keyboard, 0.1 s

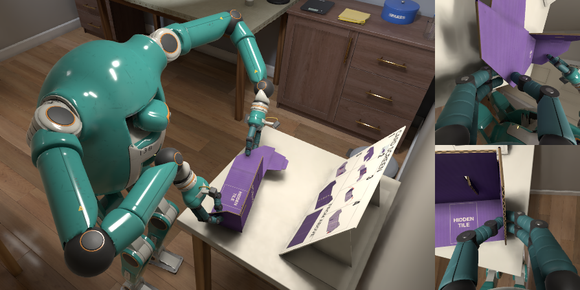R 2 841 612, 53 84 -11, -43 15 -89, 0, tips 0 -13 144, 12 1 145, -12 1 145. L 112 851 888, -24 62 -74, -23 -78 -58, 11, tips 0 14 143, 12 -14 145, -12 -15 145. Base. Camera 1713, 0 68 74, 100 0 0

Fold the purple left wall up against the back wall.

L> x7 index 0 2 -1
